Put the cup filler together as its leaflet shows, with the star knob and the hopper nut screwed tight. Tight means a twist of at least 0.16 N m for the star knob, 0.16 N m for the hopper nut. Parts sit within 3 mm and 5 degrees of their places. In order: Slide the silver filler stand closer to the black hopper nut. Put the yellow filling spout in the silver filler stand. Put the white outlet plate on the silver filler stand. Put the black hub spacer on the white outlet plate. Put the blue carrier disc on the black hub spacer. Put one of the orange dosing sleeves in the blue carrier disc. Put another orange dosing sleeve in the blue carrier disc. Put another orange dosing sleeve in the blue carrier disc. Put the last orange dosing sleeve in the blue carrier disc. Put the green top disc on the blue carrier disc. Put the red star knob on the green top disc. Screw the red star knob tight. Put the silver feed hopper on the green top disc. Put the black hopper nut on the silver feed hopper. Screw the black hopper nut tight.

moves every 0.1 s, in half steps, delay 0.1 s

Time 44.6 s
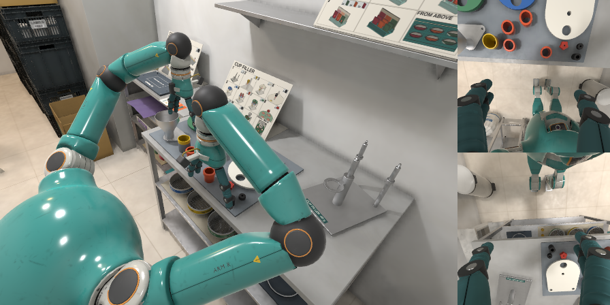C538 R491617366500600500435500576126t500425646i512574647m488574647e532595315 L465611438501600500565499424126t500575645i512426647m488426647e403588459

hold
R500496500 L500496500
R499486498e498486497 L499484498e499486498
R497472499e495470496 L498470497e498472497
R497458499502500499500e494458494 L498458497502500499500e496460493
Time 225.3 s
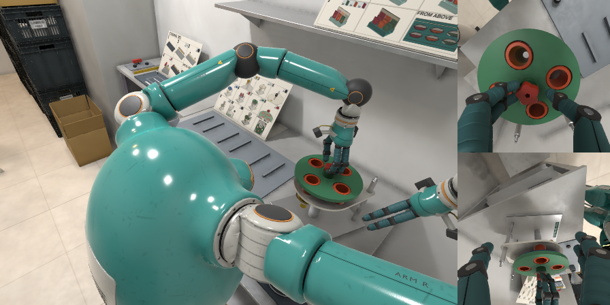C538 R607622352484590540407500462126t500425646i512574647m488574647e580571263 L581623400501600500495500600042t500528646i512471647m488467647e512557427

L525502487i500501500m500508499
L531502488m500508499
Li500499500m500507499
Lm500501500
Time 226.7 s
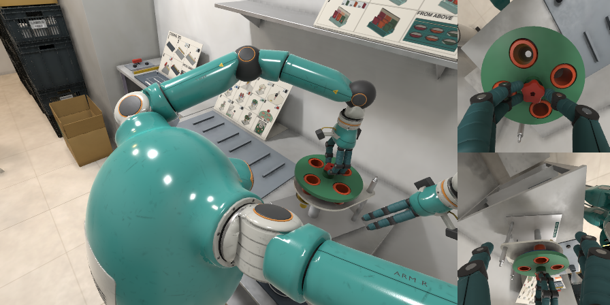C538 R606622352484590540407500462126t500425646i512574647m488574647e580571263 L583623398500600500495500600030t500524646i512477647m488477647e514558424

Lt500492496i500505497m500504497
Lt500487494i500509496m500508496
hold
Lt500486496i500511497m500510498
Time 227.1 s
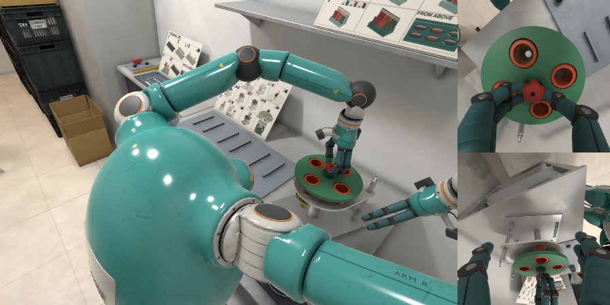C538 R606622352484590540407500462126t500425646i512574647m488574647e580571263 L583623398500600500495500600028t500523645i512477646m488478646e514558424

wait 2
L502498500500536500500m500510497
L502498500500574500500
L502500500500588500500
L502500500500588500500
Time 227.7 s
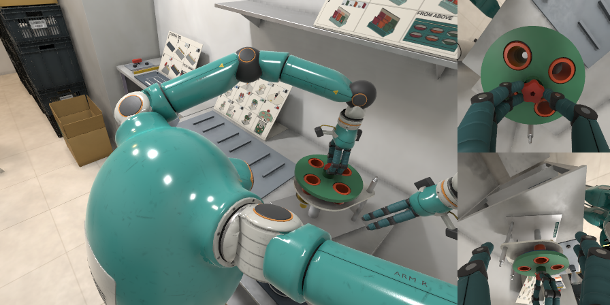C538 R606622352484590540407500462126t500425646i512574647m488574647e580571263 L584623398500600500530500596028t500523645i512477646m488478646e514560425

L502498500500588500500
L502498500498588500500
L502498500498590500500
L502498500500590500500
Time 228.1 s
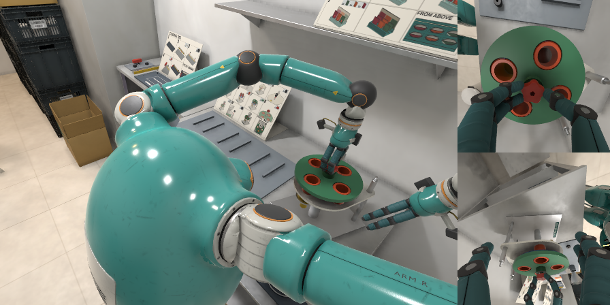C538 R606622352484590540407500462126t500425646i512574647m488574647e580571263 L584623398500600500577500564028t500523645i512477647m488478646e515562426

L502500500500588500500
L502498500500588500500
L502498500500588500500
L502498500500590500500
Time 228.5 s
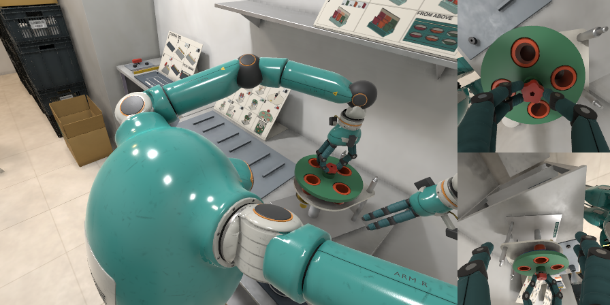C538 R606622352484590540407500462126t500425646i512574647m488574647e580571263 L584623398500600500600500503028t500522645i512476647m488477647e515565427

L502498500500590500500
L502498500498588500500
L502498500498588500500
L500498500500588500500i500513496
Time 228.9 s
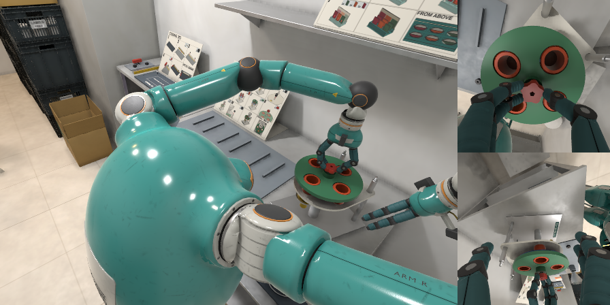C538 R606622352484590540407500462126t500425646i512574647m488574647e580571263 L584623398500600500580500440028t500522645i512476647m488477647e516567427

L500498500500590500500
L502498500498588500500
L502498500498588500500
L502498500500588498500
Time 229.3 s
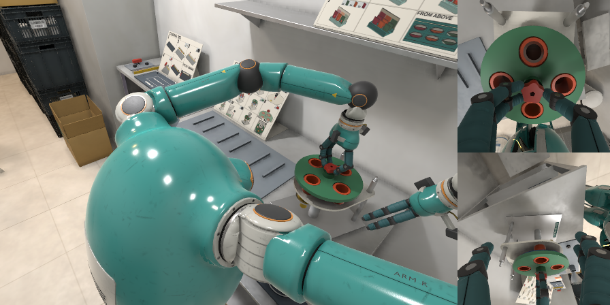C538 R606622352484590540407500462126t500425646i512574647m488574647e580571263 L584623397500600500519500402028t500522645i512477647m488477647e516569428

L502498500500590500500
L502498500500584500500
L502498500498552500500
hold
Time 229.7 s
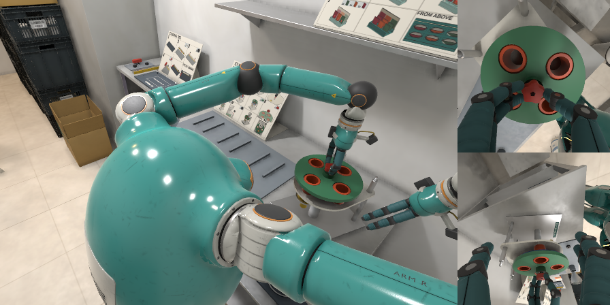C538 R606622352484590540407500462126t500425646i512574647m488574647e580571263 L583624397500600500459500409028t500523646i512477647m488478646e516571429

L502498498500504500500
hold
hold
L502498498500522498500
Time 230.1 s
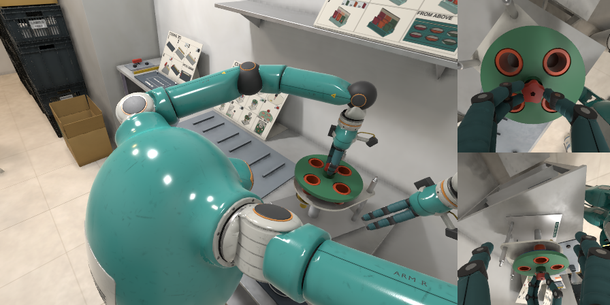C538 R606622353484590540407500462126t500425646i512574647m488574647e580571263 L583624398500600500456500410028t500523646i512477646m488478646e516571429

L502498498500546498500
L502498500498554500500
L502498500498552500500
L502498498500534500500
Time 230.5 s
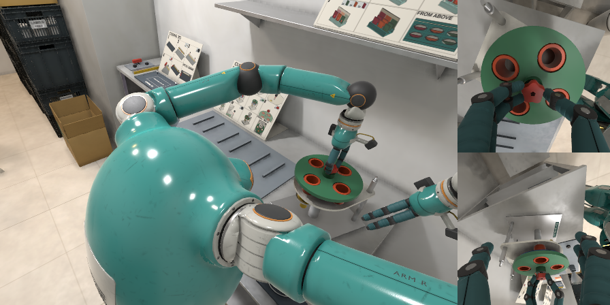C538 R606622353484590540407500462126t500425646i512574647m488574647e580571263 L583624398500600500434500425028t500523646i512477646m488478646e516571430

hold
hold
L503498497500524500500
L502498498500548500500
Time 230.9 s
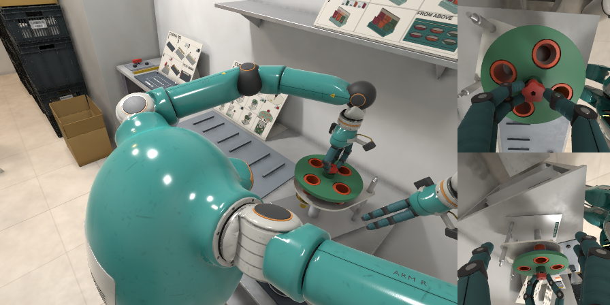C538 R606622353484590540407500462126t500425646i512574647m488574647e580571263 L583624398500600500424500435028t500523646i512477646m488479646e516572430

L503498497498558500500
L503498495498556498500t500486495i500512497m500506498
L504498491498536498500
Lt500484494i500514496
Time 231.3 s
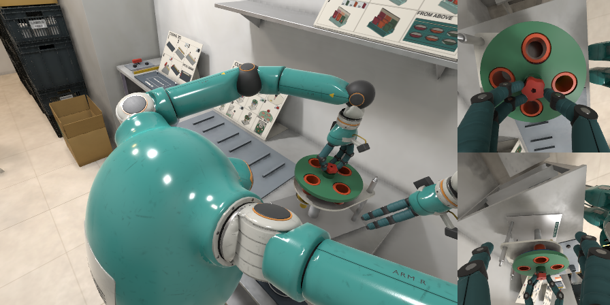C538 R606622353484590540407500462126t500425646i512574647m488574647e580571263 L583624399500600501406500465026t500523646i512477646m488483645e516572431

hold
hold
L504496491498502500500t500492498i500507499m500501500
L504496493498500500500t500501500i500501500m500500499
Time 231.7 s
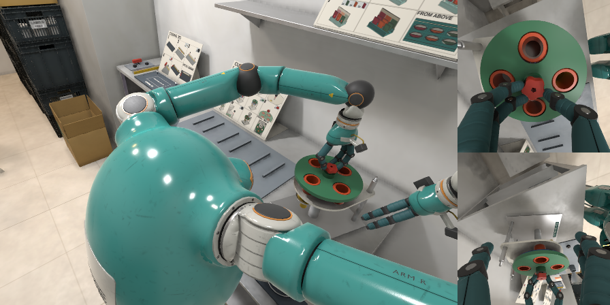C538 R606622353484590540407500462126t500425646i512574647m488574647e580571263 L583624399500600500405500470026t500523645i512477647m488484645e516572431

Lt500502500i500499500m500498500
L502498492t500502500i500497500m500497500
L501500494500500500500t500502500i500495500m500497500
Lt500507499i500492500m500489500
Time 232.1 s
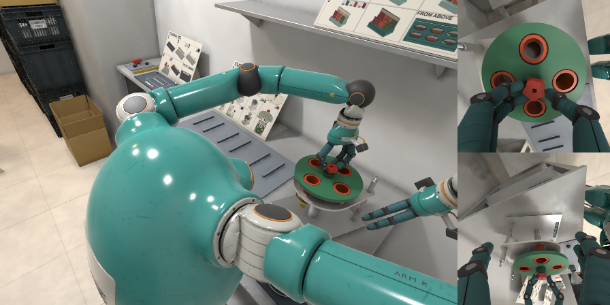C538 R606622352484590540407500462126t500425646i512574647m488574647e580571263 L583623399500600500405500470031t500526646i512475647m488481646e516572431

Lt500508500i500495500m500487501
Lt500506500m500490501
L498496500i500498500m500494501
L495476503500498500500t500509500i500490500m500489500e494480499
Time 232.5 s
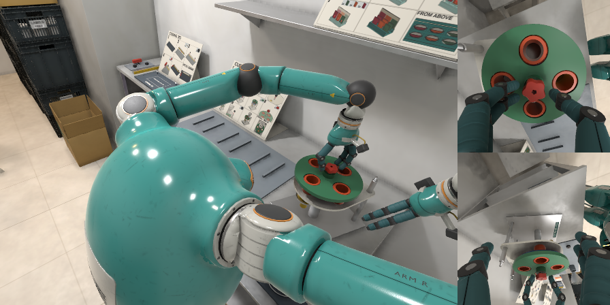C538 R606622352484590540407500462126t500425646i512574647m488574647e580571263 L583623398500600500405500469047t500534646i512469647m488469647e516572430

L488458510500496500500t500517500i500482500m500482500
L463464529500488500500t500524500i500475500m500475500
L434484549500478500500t500528500i500472500m500473500
L419498564500472500500t500523500i500477500m500474499
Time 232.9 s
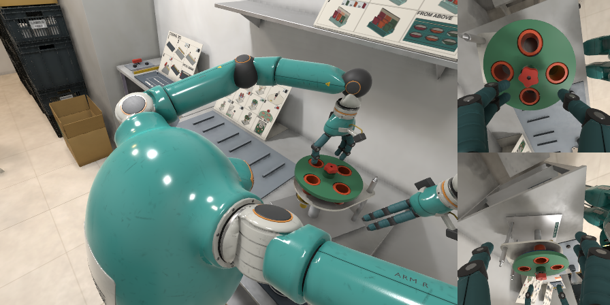C538 R606622352484590540407500462126t500425646i512574647m488574647e580571263 L578617403500600500407500463085t500552646i512450647m488450647e513568434

L412506565500470500500t500514500i500482499m500483499
L413510563500470502500t500509499
L413510563500470502500t500505499m500497500
L414510566500470502500t500503499i500499500
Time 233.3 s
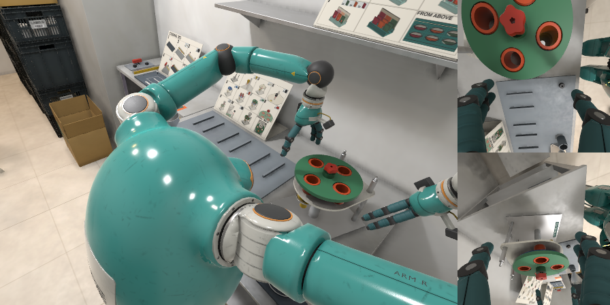C538 R606622352484590540407500462126t500425646i512574647m488574647e580571263 L557618418501600500419501441126t500573646i512428647m488428646e494566459

L414510566500470502500e415494562
L412510565500470502500
L415508564500470502500
L415508564500470502500
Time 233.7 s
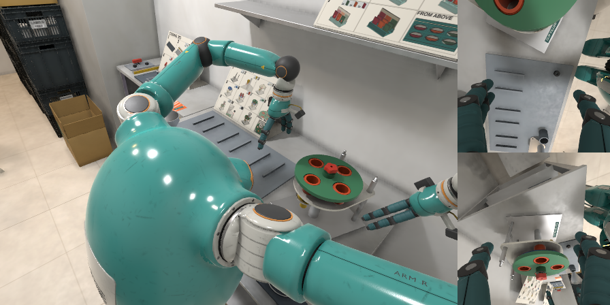C538 R606622352484590540407500462126t500425646i512574647m488574647e580571263 L538620433501600500434501425126t500574645i512428647m488428647e474566472

L415510564500472502500
L415510564500472500500
L415510564500470500500e393498520
L415508564500470502500e394496510
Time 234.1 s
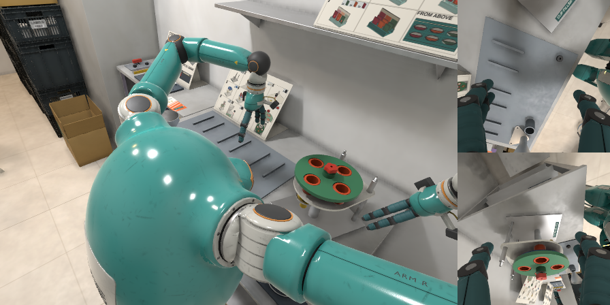C538 R606622353484590540407500462126t500425646i512574647m488574647e580571263 L520623447501600500452501412126t500574645i512428647m488428647e452567479

L415508564500470502500e395500502
L415508564500470502500e393502495
L412512565500472502500e396504488
L412510565502472500500e398504480
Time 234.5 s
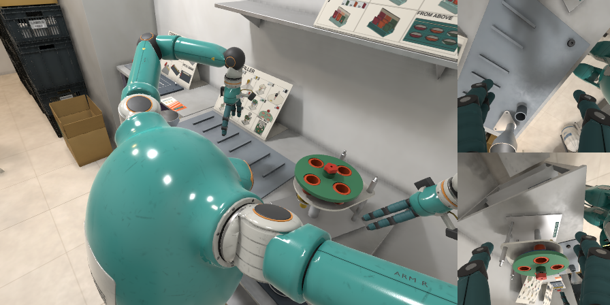C538 R606622352484590540407500462126t500425646i512574647m488574647e580571263 L501625461500600499473500404126t500574645i512428647m488428647e428567478

L415510564502470500500e401500473
L415508564500470502500
L415508564500470502500
L415510564500470502500
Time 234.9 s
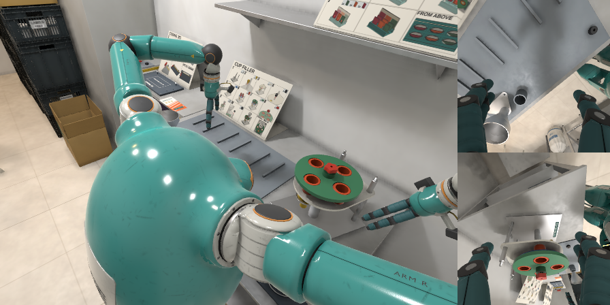C538 R606622352484590540407500462126t500425646i512574647m488574647e580571263 L485626473500600500493500400126t500574645i512428647m488428647e412567473

L415510564502472500500
L415510564502472500500
L412508565500470500500
L415508564500470500500
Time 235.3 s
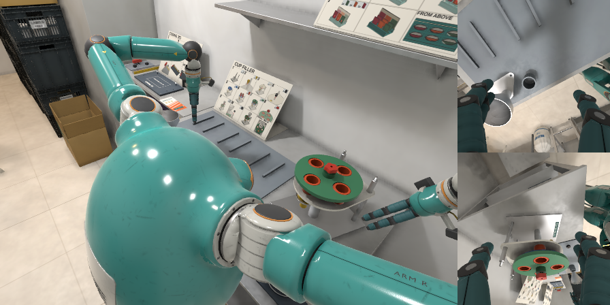C538 R606622352484590540407500462126t500425646i512574647m488574647e580571263 L464629489501600500517499402126t500574645i512428647m488428647e394566462

L415510564502470502500
L415510564502472502500
L415510564500472500500
L417512562500472500500e483502484
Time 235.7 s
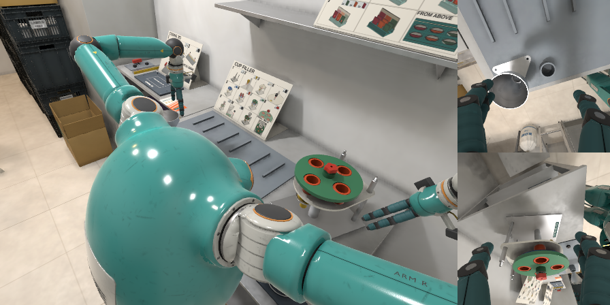C538 R606622352484590540407500462126t500425646i512574647m488574647e580571263 L445631503501600500538499408126t500574645i512428647m488428647e388565456

L424516557502474500500e490506492
L447524540502480500500
L471534520
L490524508502496502500
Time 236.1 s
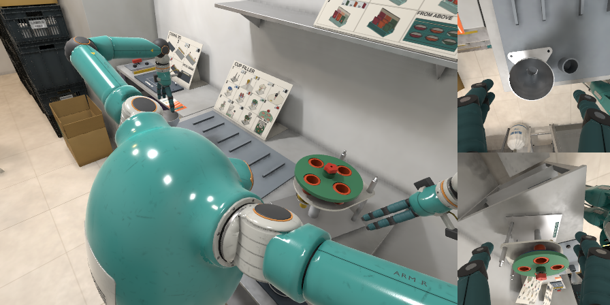C538 R606622353484590540407500462126t500425646i512574647m488574647e580571263 L433636512501600500551499414126t500574645i512428647m488428647e386566455

hold
L500502498500500500500
hold
hold
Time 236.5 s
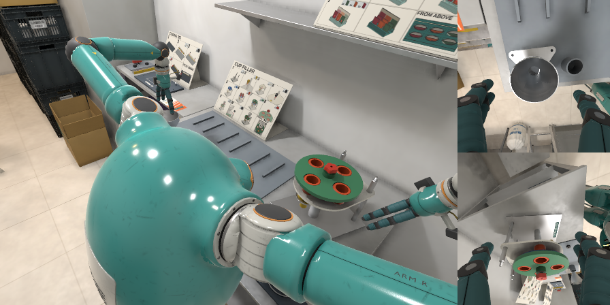C538 R606622352484590540407500462126t500425646i512574647m488574647e580571263 L433637512500600500552500414126t500574645i512428647m488428647e387566455

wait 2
L502522500
L502544498
L500554498
L500550500
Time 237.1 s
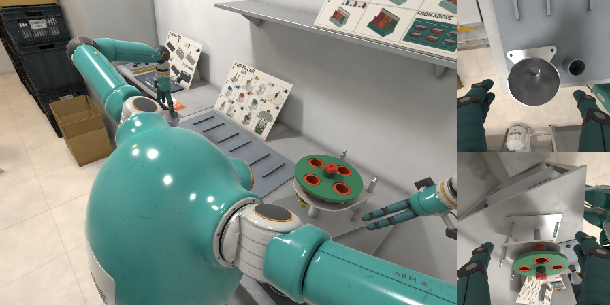C538 R606622352484590540407500462126t500425646i512574647m488574647e580571263 L433642512500600500552500414126t500574645i512428647m488428647e387566456

L500544500
L500534500
L500520500
L500506500
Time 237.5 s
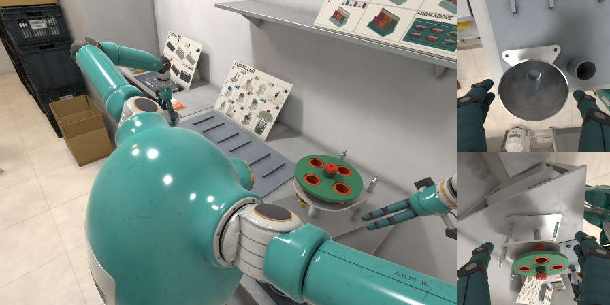C538 R606622353484590540407500462126t500425646i512574647m488574647e580571263 L433652512500600500552500414126t500574645i512428647m488428647e389567458

hold
hold
Lt500490500i500508500m500508500
Lt500487500i500512500m500512500
Lt500488500i500511500m500511500
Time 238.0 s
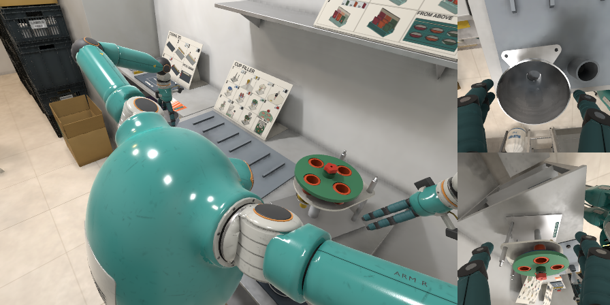C538 R606622352484590540407500462126t500425646i512574647m488574647e580571263 L433653512500600500552500414120t500569646i512432647m488432647e389567458

Lt500491500i500510499m500511499
Lt500495502i500502501m500503501
Lt500484503i500513502m500515502
Lt500468502i500524502m500525502
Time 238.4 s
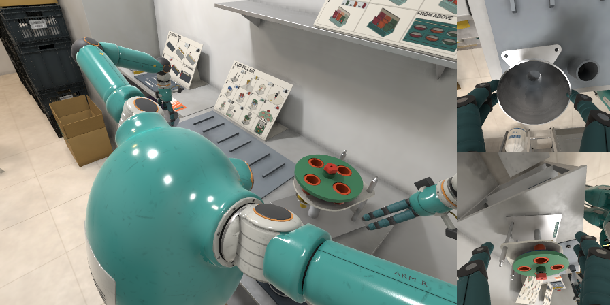C538 R606622353484590540407500462126t500425646i512574647m488574647e580571263 L433653512500600500552500414106t500562646i512439647m488439646e389567458

Lt500463500i500529501m500531501
Lt500462499i500531499m500533499
Lt500460497i500532499m500534499
hold
Li500531499m500533499
hold
L500488500
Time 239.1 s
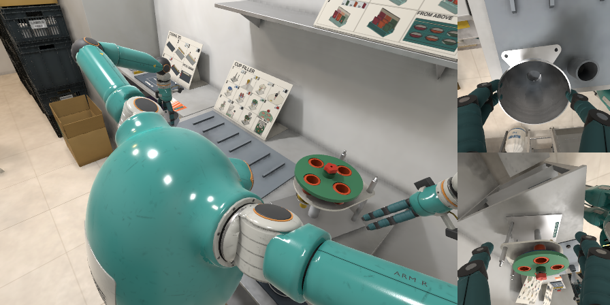C538 R606622352484590540407500462126t500425646i512574647m488574647e580571263 L433652512500600500552500414103t500561646i512442647m488440647e389567458

L500468500
L500442500
L500422500
L502422500
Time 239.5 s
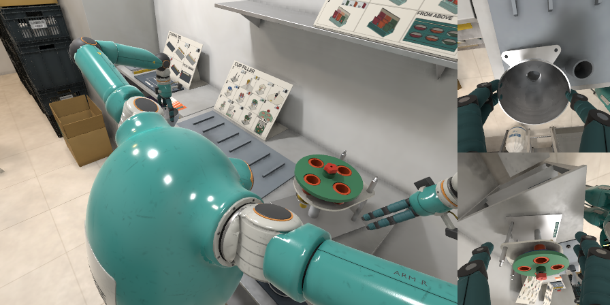C538 R606622353484590540407500462126t500425646i512574647m488574647e580571263 L433644512500600500552500414103t500561646i512442647m488440647e387566456

L500438500
L500460500
L500482500
hold
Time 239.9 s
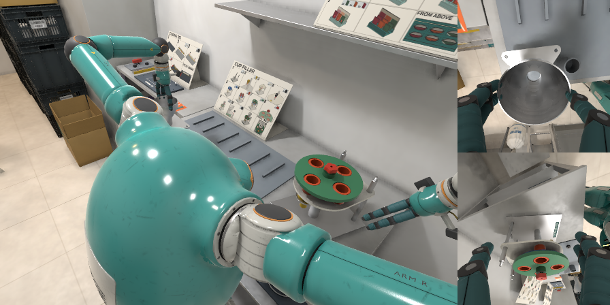C538 R606622353484590540407500462126t500425646i512574647m488574647e580571263 L433633512500600500552500414103t500561646i512442647m488440647e386565455

hold
hold
B499495494
B498488484
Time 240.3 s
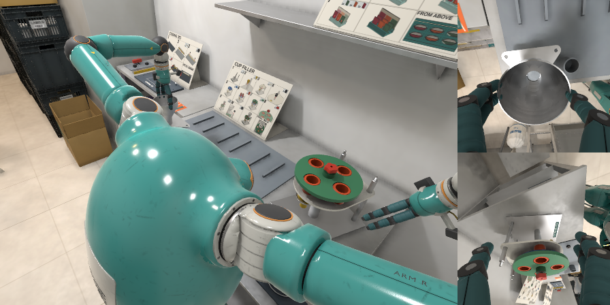C538 R606622352484590540407500463126t500425646i512574647m488574647e580571262 L433633512500600500552500414103t500561646i512442647m488440647e387565455

B497480474
B495474466
B494470461
B494470460
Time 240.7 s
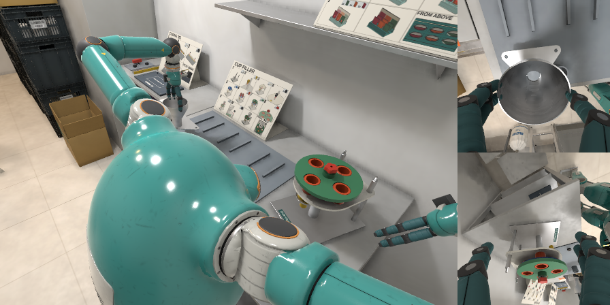C538 R611622333487590541404500470126t500425646i512574647m488574647e576571243 L452633507500600500544500410103t500561646i512442647m488440647e403565453

B495473464
B496477469
B497484478
B498492489
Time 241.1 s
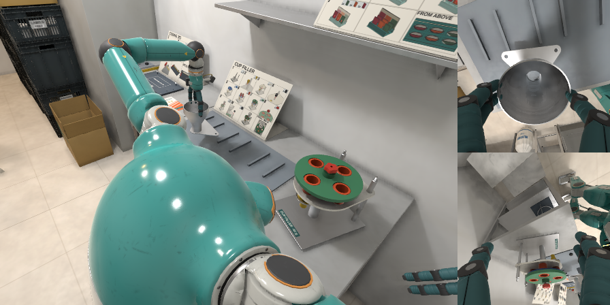C538 R613622309492590543402500481126t500425646i512574647m488574647e570571225 L473632498500600500535500406103t500561646i512442647m488440647e417565451

hold
hold
hold
hold
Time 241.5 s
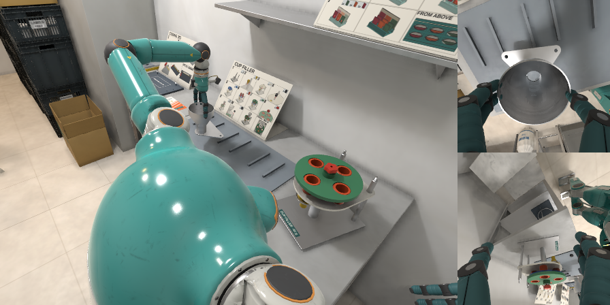C538 R613622307492590543402500482126t500425646i512574647m488574647e570571224 L475633498500600500534500406103t500561646i512442647m488440647e418565451

hold
hold
hold
E501500
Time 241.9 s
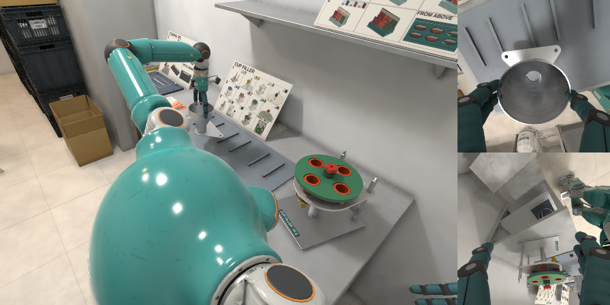C538 R613622307492590543402500482126t500425646i512574647m488574647e570571225 L475633498500600500534500406103t500561646i512442647m488440647e418565451

E513499
E539498
E572497
E599495
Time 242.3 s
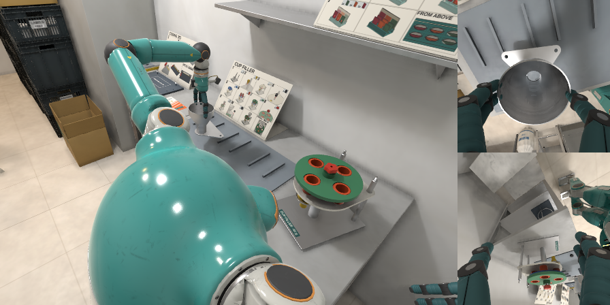C538 R613622307492590543402500482126t500425646i512574647m488574647e570571225 L475633498500600500534500406103t500561646i512442647m488440647e418565451

E609495
E598495
E568497
hold
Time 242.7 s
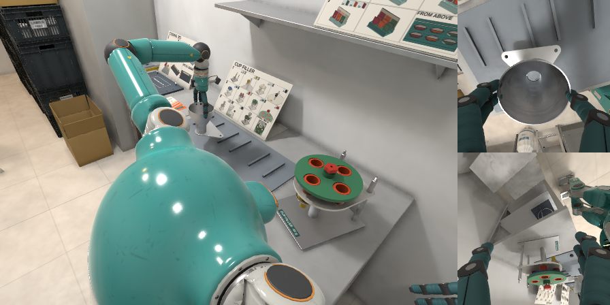C538 R613622307492590543402500482126t500425646i512574647m488574647e570571225 L475633498500600500534500406103t500561646i512442647m488440647e418565451

hold
hold
hold
Lt500461497m500534499
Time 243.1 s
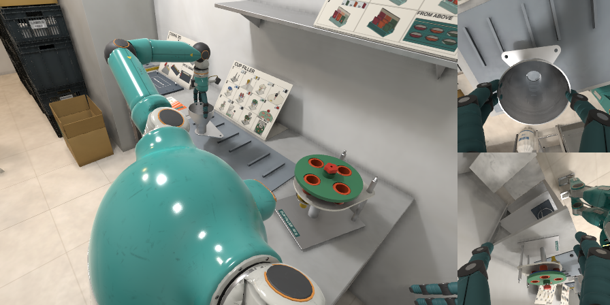C538 R613622307492590543402500482126t500425646i512574647m488574647e570571225 L475633498500600500534500406103t500561646i512442647m488441647e418565451

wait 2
R500488507 L502480497
R499470519499498502500 L506456495
R495470545500494500500 L523438485
R492486577500490500500 L544432470500502500500
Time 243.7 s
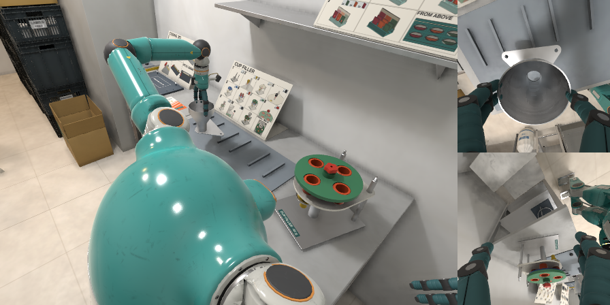C538 R613618310491590542402499480126t500425646i512574647m488574647e573571227 L476627497500600500534500406103t500561646i512442647m488441647e418565450

R489498598500488500500 L564442455
R490500603500488500500 L577460444500502500500
R489500602501488498500 L583472439500502500500
R487500601501488498500 L581476438500502500500
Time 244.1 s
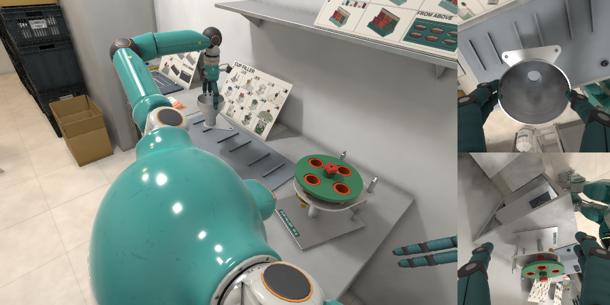C538 R611617328488590541404499473126t500425646i512574647m488574647e583575238 L488616488500600500532500405103t500561646i512442647m488441647e422565453

R486502598501488498500e544508580 L583476439498504499500
R489506595501490498500 L583476439
R493516571500492500500 L583476439500502500500
R495530541 L584476437500502500500
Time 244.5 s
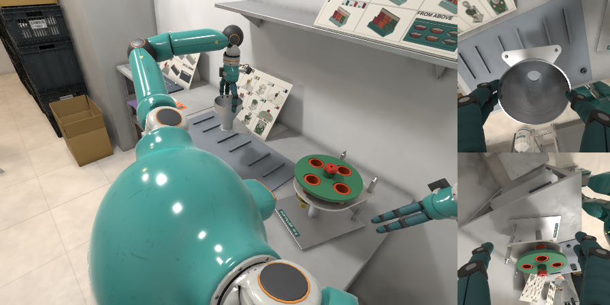C538 R608618352485590540407500464126t500425646i512574647m488574647e595579259 L508611473500600500530500405103t500561646i512442647m488441647e438567461

R500526514502498501500 L584474437e581496521
R499512502 L582474436498502499500
L581474438501504498500
L583476439
